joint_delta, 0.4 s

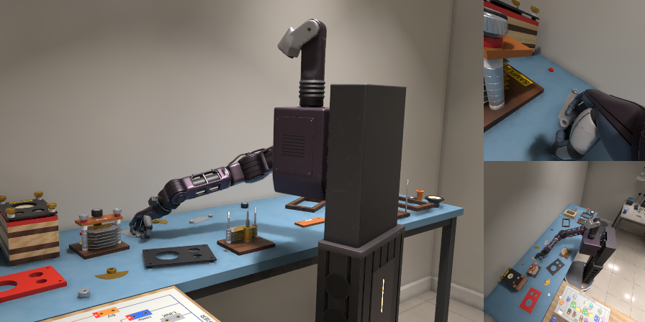R joints 63 2 -90 65 28 -50 90, 581 151 -1, 5 34 -94, 100 0 5, 16, tips 14 19 90, 14 60 91, 5 36 62, -8 33 55, -18 32 50. Torso joints 646. Base. Camera -533 985 455, 63 -76 -15, -77 -64 1

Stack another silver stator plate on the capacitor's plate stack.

R498498500494499503499493t501505500i501495500m500500500r500500500l500500500 B500500500
